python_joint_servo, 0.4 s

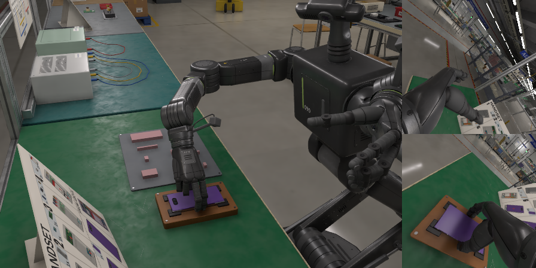R joints 97 5 -88 67 106 -59 -33, 530 129 32, -1 -1 -100, 0 100 -1, 74, tips 16 1 125, 24 90 125, 7 91 125, -10 42 59, -22 40 54. L joints 17 76 45 133 41 -95 133, 417 495 381, 99 -6 -15, -4 -99 11, 96, tips 15 12 123, 21 -106 124, 4 -106 125, -13 -107 122, -28 -104 102. Torso joints 180. Base. Camera 752 903 665, -26 -84 -48, -96 30 0
right.servo_j([1.685, 0.094, -1.539, 1.174, 1.856, -1.023, -0.582])
right.gripper.move(0.074)
right.move_thumb(0.016, 0.001, 0.125)
right.move_index(0.024, 0.090, 0.125)
right.move_middle(0.007, 0.091, 0.125)
right.move_ring(-0.010, 0.042, 0.059)
right.move_little(-0.022, 0.040, 0.054)
left.servo_j([0.292, 1.323, 0.793, 2.326, 0.718, -1.657, 2.325])
left.gripper.move(0.096)
left.move_thumb(0.015, 0.012, 0.123)
left.move_index(0.021, -0.106, 0.124)
left.move_middle(0.004, -0.106, 0.125)
left.move_ring(-0.013, -0.107, 0.122)
left.move_little(-0.028, -0.104, 0.102)
torso.move(0.180)
base.move(0.000, 0.000, 0.000)

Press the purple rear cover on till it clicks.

right.servo_j([1.713, 0.133, -1.506, 1.187, 1.873, -1.067, -0.598])
right.gripper.move(0.078)
right.move_thumb(0.016, 0.000, 0.125)
right.move_index(0.024, 0.094, 0.125)
right.move_middle(0.007, 0.093, 0.125)
right.move_ring(-0.010, 0.042, 0.062)
right.move_little(-0.021, 0.039, 0.059)
